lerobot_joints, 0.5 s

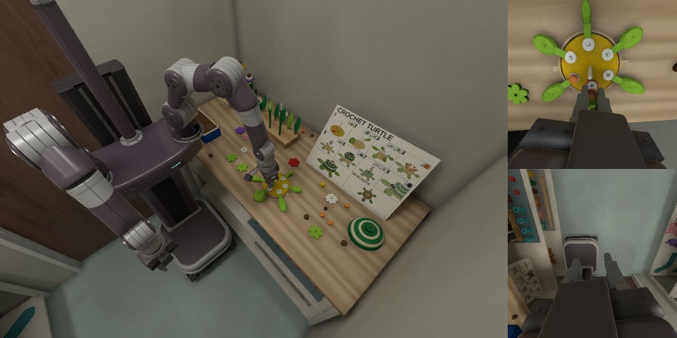R joints -10 14 45 91 0 29 0, 414 -125 123, 1 0 -100, 18 -98 0, 44. L joints 24 25 40 98 -20 14 70, 380 351 64, 4 10 -99, 96 -26 1, 17. Torso joints 752. Base. Camera 778 -29 876, -49 37 -79, 65 76 -4
{"right_j1.pos": -10.2, "right_j2.pos": 13.5, "right_j3.pos": 44.9, "right_j4.pos": 91.4, "right_j5.pos": 0.1, "right_j6.pos": 29.5, "right_j7.pos": 0.0, "right_grip.pos": 46, "left_j1.pos": 23.9, "left_j2.pos": 25.3, "left_j3.pos": 39.7, "left_j4.pos": 97.7, "left_j5.pos": -19.7, "left_j6.pos": 13.7, "left_j7.pos": 69.8, "left_grip.pos": 18, "t1.pos": 752.0, "forward.pos": 0.0, "left.pos": 0.0, "turn_left.pos": 0.0}

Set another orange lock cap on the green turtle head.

{"right_j1.pos": -10.2, "right_j2.pos": 13.6, "right_j3.pos": 44.9, "right_j4.pos": 91.4, "right_j5.pos": 0.1, "right_j6.pos": 29.5, "right_j7.pos": 0.0, "right_grip.pos": 46, "left_j1.pos": 24.0, "left_j2.pos": 26.5, "left_j3.pos": 41.0, "left_j4.pos": 96.2, "left_j5.pos": -21.4, "left_j6.pos": 12.7, "left_j7.pos": 71.4, "left_grip.pos": 0, "t1.pos": 752.0, "forward.pos": 0.0, "left.pos": 0.1, "turn_left.pos": 0.0}
